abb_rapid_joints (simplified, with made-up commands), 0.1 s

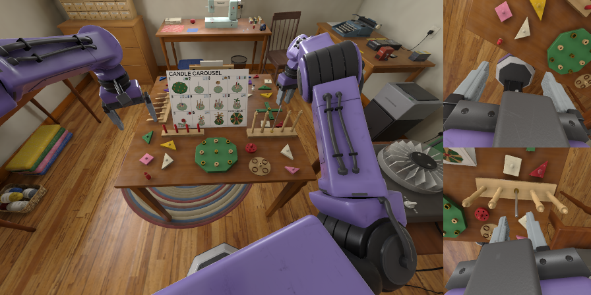R joints 125 12 -36 57 49 -85 -9, 574 -523 982, 0 0 -100, -9 -100 0, 32. L joints 139 -7 22 65 17 -90 50, 582 73 1066, 0 0 -100, 0 -100 0, 94. Torso joints 714. Base. Camera 119 -29 1423, 56 -24 -79, -39 -92 0
T_ROB_R: MoveAbsJ [124.6,12.3,-36.4,56.9,49.0,-85.0,-9.5], v10, fine, tool0;
T_ROB_R: g_MoveTo 31.9;
T_ROB_L: MoveAbsJ [139.5,-6.6,22.2,64.6,16.8,-90.1,50.3], v10, fine, tool0;
T_ROB_L: g_MoveTo 94.0;
Set_torso [714.4];
Set_base [0.0,0.0,0.0];

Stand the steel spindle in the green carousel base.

T_ROB_R: MoveAbsJ [124.1,12.2,-36.3,57.2,48.9,-84.0,-9.9], v20, fine, tool0;
